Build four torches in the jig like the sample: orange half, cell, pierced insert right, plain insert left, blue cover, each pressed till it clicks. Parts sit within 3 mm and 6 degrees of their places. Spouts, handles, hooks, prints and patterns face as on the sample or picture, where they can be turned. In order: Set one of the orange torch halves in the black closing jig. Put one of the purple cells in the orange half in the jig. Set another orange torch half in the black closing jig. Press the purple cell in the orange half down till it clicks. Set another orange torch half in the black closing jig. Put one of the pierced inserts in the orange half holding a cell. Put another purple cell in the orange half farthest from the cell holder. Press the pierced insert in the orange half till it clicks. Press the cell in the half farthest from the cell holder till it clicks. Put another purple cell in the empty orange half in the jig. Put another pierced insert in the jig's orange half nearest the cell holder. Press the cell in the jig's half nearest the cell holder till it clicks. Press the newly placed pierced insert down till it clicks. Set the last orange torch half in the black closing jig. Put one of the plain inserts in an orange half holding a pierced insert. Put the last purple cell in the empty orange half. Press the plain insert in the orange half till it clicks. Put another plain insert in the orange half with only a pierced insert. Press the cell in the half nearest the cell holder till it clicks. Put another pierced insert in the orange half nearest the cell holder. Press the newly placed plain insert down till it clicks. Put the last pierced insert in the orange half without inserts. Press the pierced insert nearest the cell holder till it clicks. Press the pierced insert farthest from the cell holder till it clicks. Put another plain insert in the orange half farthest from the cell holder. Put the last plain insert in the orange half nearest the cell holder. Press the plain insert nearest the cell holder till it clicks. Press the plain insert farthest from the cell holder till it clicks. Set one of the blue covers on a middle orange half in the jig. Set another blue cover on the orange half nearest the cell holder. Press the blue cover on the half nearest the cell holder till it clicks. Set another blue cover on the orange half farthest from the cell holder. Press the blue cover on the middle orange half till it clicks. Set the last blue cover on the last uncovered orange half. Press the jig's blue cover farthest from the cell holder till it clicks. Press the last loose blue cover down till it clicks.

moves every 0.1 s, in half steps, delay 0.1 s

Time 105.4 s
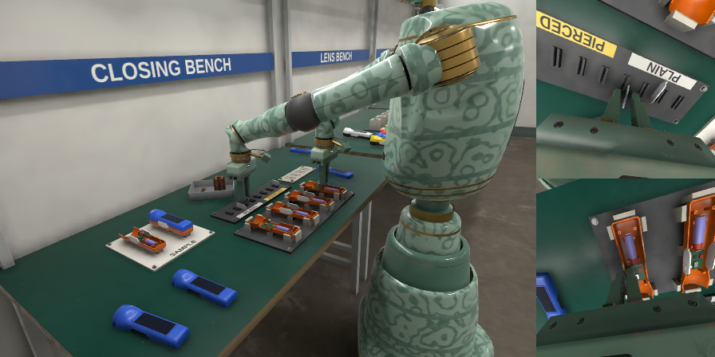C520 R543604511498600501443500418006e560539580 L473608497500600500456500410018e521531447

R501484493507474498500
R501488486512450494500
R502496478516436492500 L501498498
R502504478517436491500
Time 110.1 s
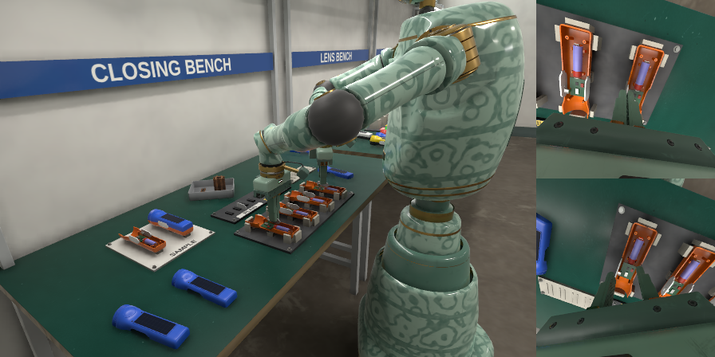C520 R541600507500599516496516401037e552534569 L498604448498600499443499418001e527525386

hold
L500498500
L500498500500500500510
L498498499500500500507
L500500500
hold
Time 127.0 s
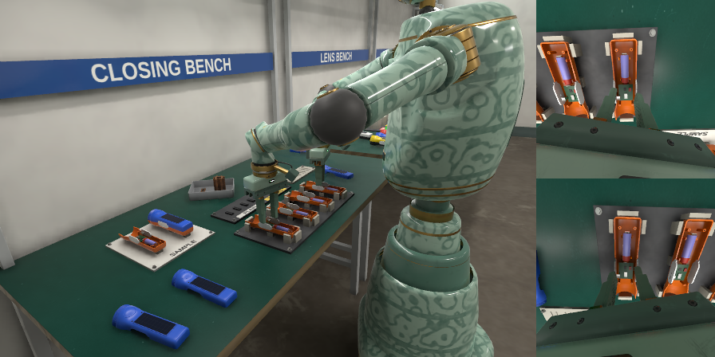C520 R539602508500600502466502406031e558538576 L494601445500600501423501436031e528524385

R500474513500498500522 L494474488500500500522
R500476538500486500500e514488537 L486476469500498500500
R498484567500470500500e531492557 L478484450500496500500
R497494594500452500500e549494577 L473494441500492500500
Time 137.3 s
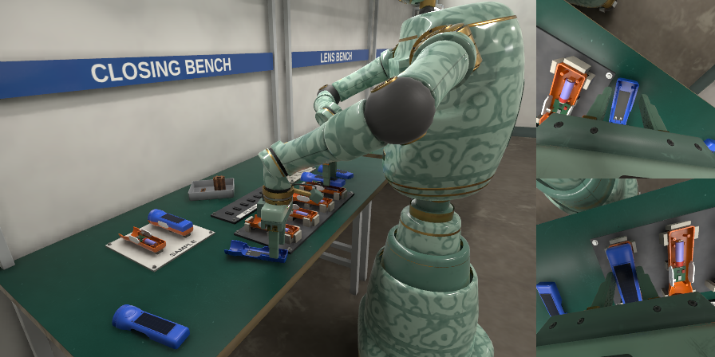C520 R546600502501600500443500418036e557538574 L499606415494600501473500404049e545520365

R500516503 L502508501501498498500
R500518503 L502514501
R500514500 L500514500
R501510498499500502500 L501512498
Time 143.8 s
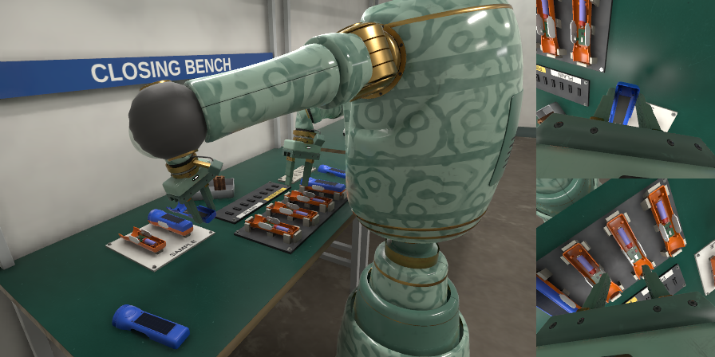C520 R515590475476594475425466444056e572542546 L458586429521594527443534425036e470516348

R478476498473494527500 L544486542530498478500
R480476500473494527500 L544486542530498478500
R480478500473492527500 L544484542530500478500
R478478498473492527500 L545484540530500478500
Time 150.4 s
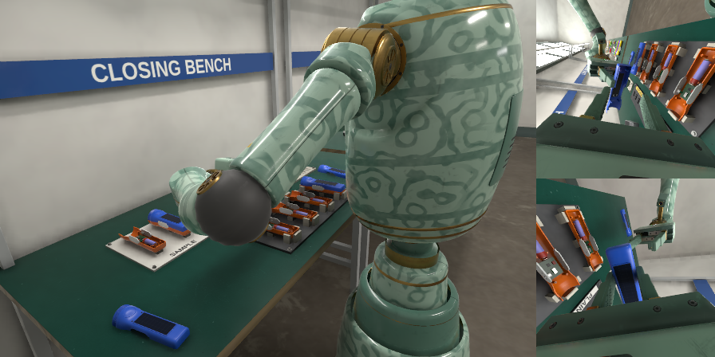C520 R498575465442541429475409467036e587549548 L485572443554528579486596475053e487535336

R519518492530498478500 L463512420470498519500
R519518492529498477500 L463514420468498518500
R521520493529498477500 L463518420468498518500
R521522493529498477500 L463520420468498518500
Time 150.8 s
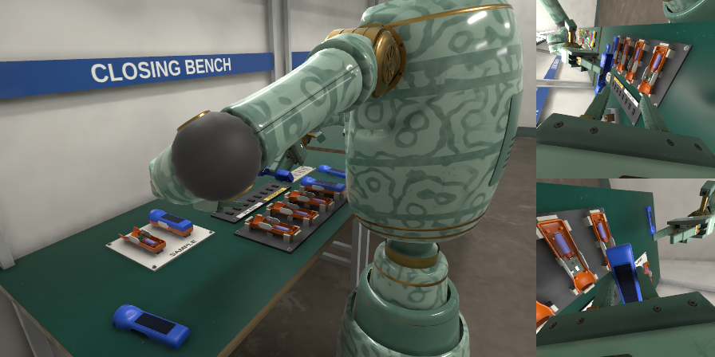C520 R502579464452564440462423449036e579546547 L477575427547552571475585454053e485516329

R521524493530498478500 L462524419468498518500
R522524494530498478500 L462526419467498520500
R522526494530498478500 L462528419468498521500
R522528494529498477500 L462530419470498519500
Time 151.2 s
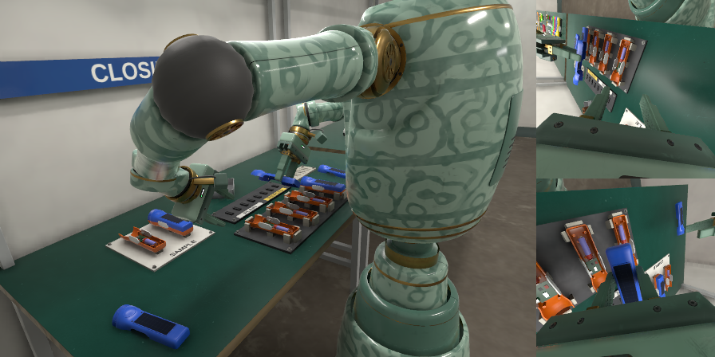C520 R506585462464582455452442434036e568541545 L469580410537573557465568436053e485500329

R522530494529498477500 L463534418468498518500e506464499
R522530494529498477500 L461536416468498518500e504474501
R522530497530498478500 L460538418467498520500
R522530497530498478500 L461540416467498520500
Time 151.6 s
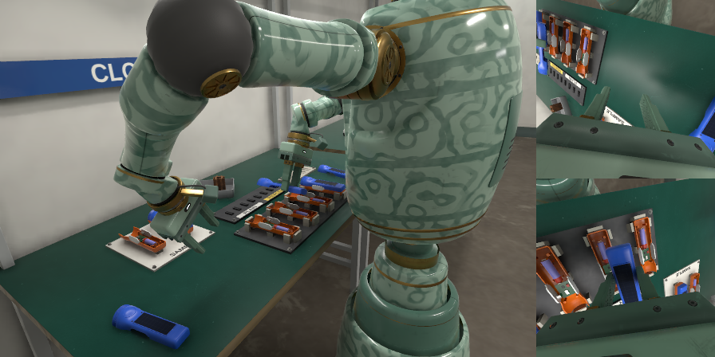C520 R511591461479594473445465424036e556537539 L461587393525588540458547422053e486494329

R524532496530498478500 L463542418467498520500
R522534494529498477500 L461544416468498521500
R518528496526498480500 L460546418470498519500
R514518498518500486500 L460546415468496518500
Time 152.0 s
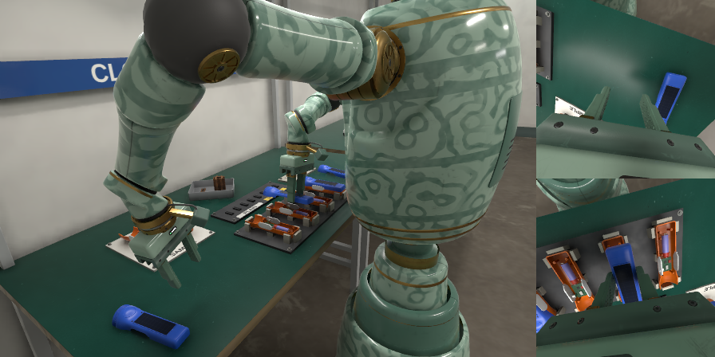C520 R515598461495600493442491419036e546533529 L453596376512598519454522414053e485494330

R508510499511500493500 L466540427471496518500
R506504499 L475530447479498514500
L486518469488500509500
R500498500500500500500 L495506486495500503500
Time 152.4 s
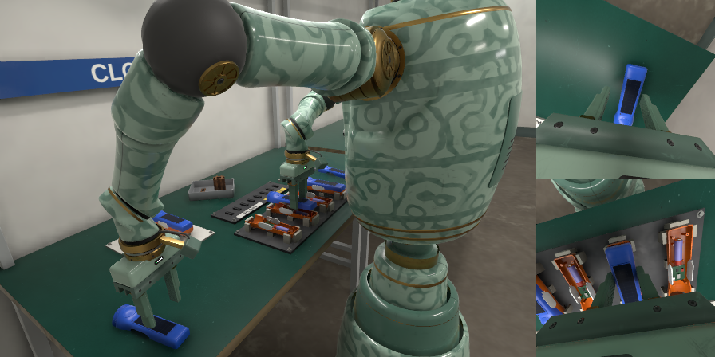C520 R517600461500600500442500418037e544532527 L446604362501600502455502411053e484497330

L500500497
hold
hold
hold
R502514501503498500500 L500514503499496502500
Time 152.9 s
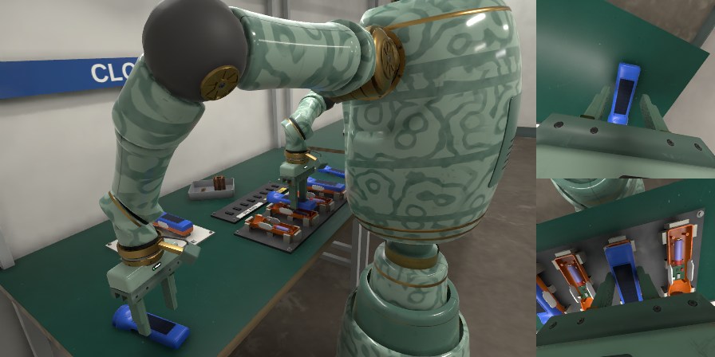C520 R517600461500600500442500418038e544532527 L445604361500600500455500411053e484497330

R503526502504498501500 L499528504500494503500
R502526501 L499536504
R500516500 L499532502
R500512500 L502522501
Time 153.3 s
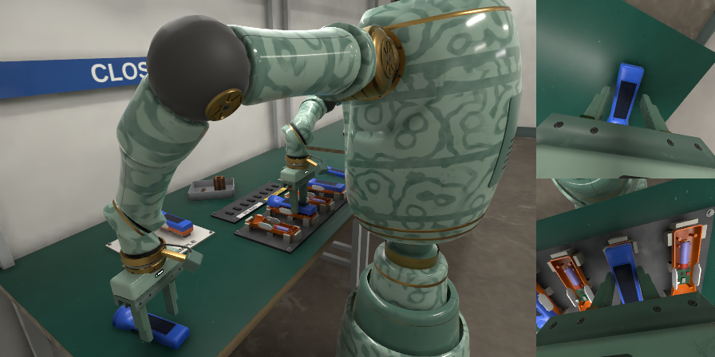C520 R517604461500600502443501418038e544534525 L445610362499600501457500410053e485505328

R502512501500500500512 L500512500499500502474
L500504500
R500504500 L500500500500500500500
hold
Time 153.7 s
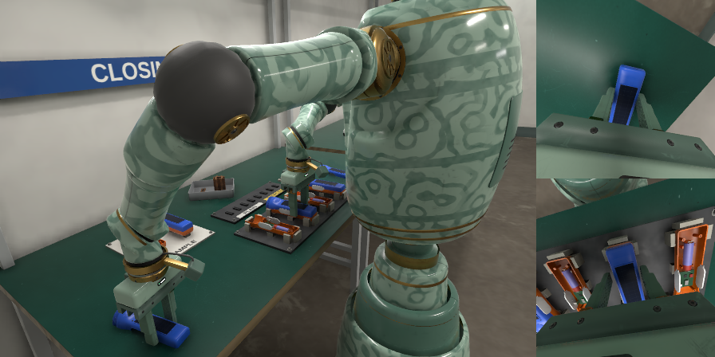C520 R517606461499600502443502418050e544535525 L445612362499600500458500409037e485507328

R501494498
R501486498
R500476500
R500472500
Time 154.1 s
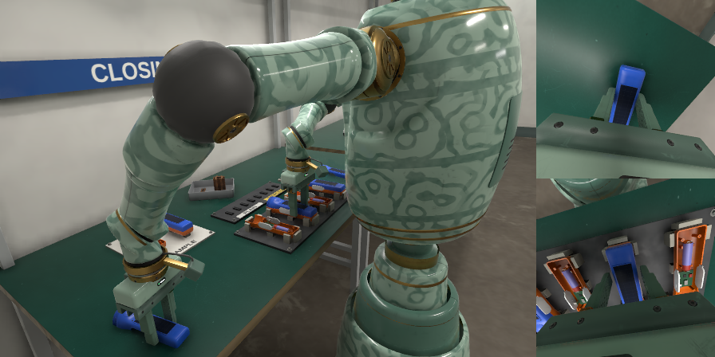C520 R517604461499600502443501418050e544533526 L445612362499600500458500409036e485507328

R503476500500500500466
R502484501
R500492500
R500498500
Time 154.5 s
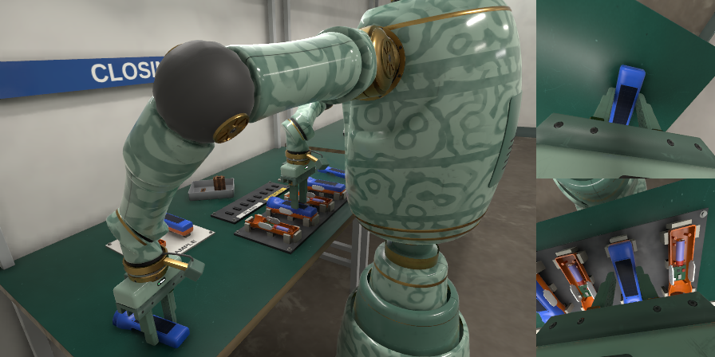C520 R517600461499600502443501418016e543531526 L445612362499600500458500409037e485507328

R501502498
R503506500
R500510500e510512497
R500516500
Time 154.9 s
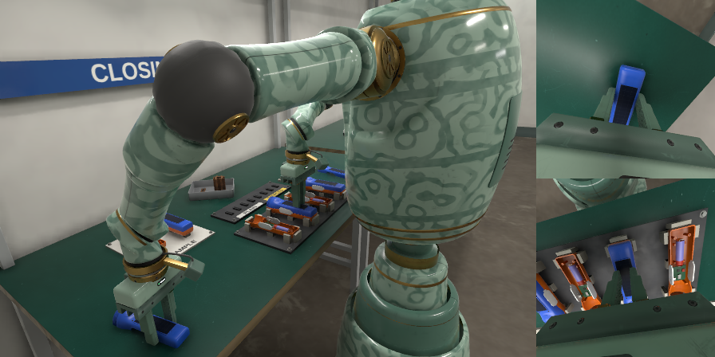C520 R517600461499600502443501418016e544532526 L445612362499600500458500409037e485507328

R502522501 L500500500
R502528501
R502534501
hold
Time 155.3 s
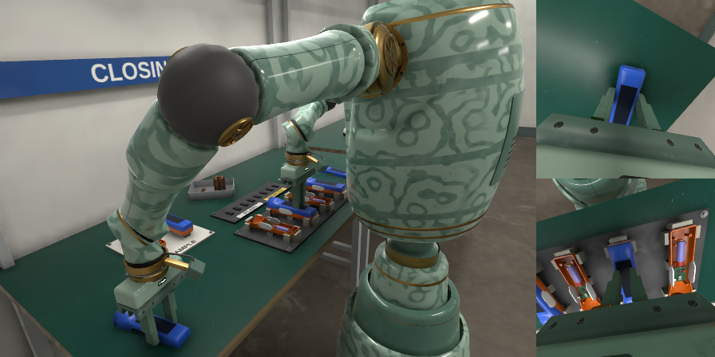C520 R517601461499600502443501418016e544533526 L446612362499600500458500409037e486508328

hold
R497500500500500500500
hold
hold
R503502500 L501500498
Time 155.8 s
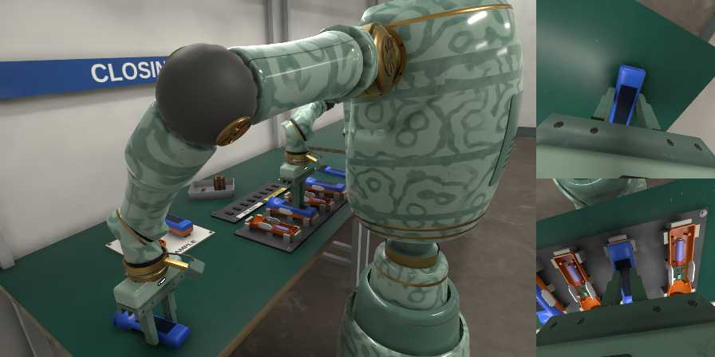C520 R516601461499600502443501418016e544532526 L445612362499600500458500409037e486507328

hold
hold
hold
R502486501 L500486500
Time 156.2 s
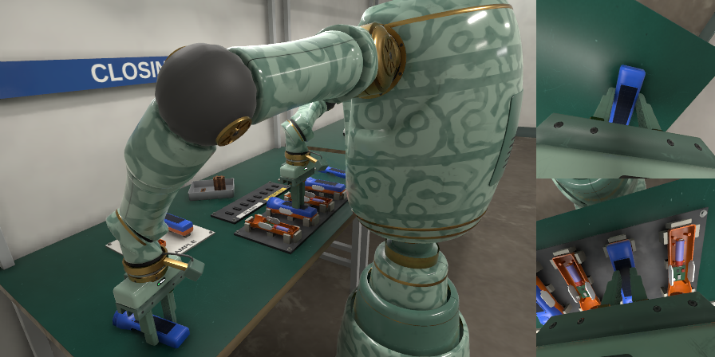C520 R516601461499600502443501418016e544532526 L445612362499600500458500409036e486507328

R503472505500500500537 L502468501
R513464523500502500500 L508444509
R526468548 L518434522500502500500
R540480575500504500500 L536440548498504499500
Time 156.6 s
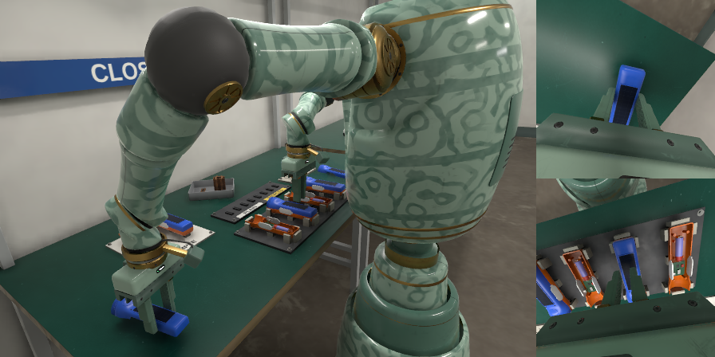C520 R519595466499600502443501418016e546527531 L447603364498600500457500410036e484496330

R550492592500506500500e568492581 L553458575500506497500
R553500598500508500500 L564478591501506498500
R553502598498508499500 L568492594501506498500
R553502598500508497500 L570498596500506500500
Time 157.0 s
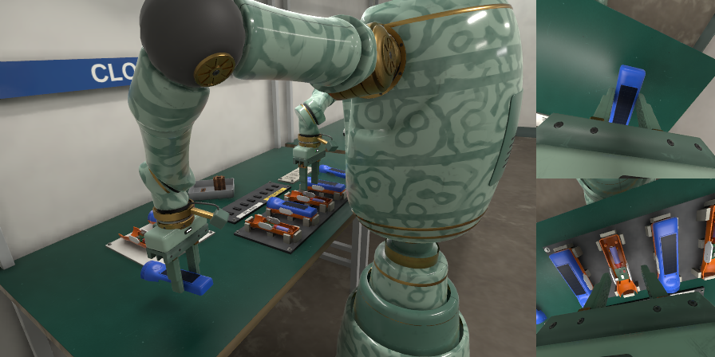C520 R530594485499600501439500421053e562526548 L459597381500600500453500412037e484497330

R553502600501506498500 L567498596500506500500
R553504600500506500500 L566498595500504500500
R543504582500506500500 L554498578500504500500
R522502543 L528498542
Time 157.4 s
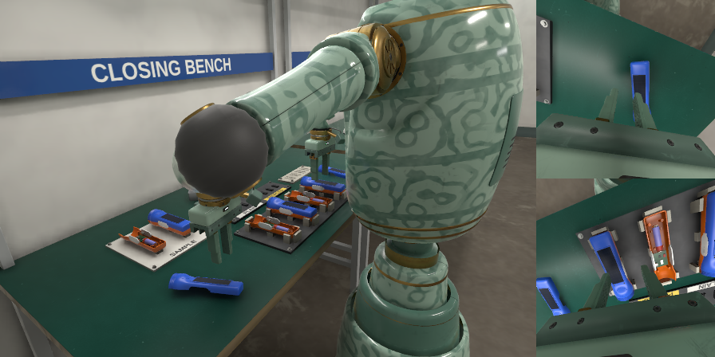C520 R540595504499600500435499424053e584523559 L472597400499600500451500413027e488527330

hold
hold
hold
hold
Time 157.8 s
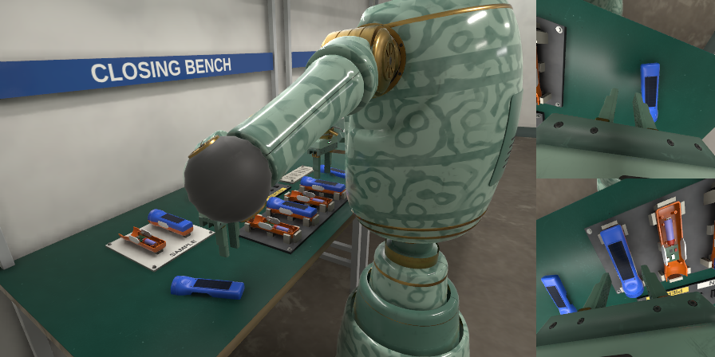C520 R541595505499600500435500424053e585523560 L473597401500600500450500413027e488529331

R507492511 L495504486500492500526
R514484524500502500500 L489512471500484500500
R524486544500504500500 L485516460500474500500
R535494563500506500500 L483518456500470500500
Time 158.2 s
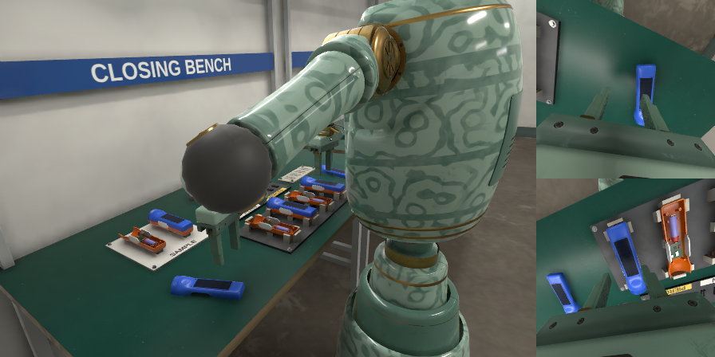C520 R543593510499600501434500425053e591520562 L471599396500600500459500409053e489524329

R540502575500506500500 L482522455500468500500
R542504579500506500500 L482526458500472500500
R542506579500506500500 L488528470500478500500
R544506580500506500500 L495524486500486500500
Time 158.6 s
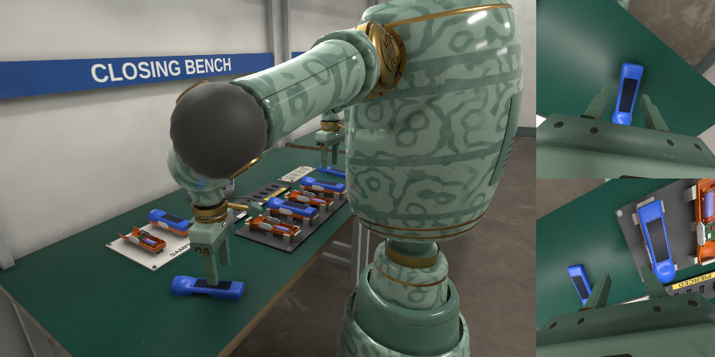C520 R552593526499600500430499428053e610517564 L468604388500600500478500402053e488515327

R544506580501506498500 L501514496
R544506580501506498500
R542512579500506500500
R540520575500506500500 L500500500
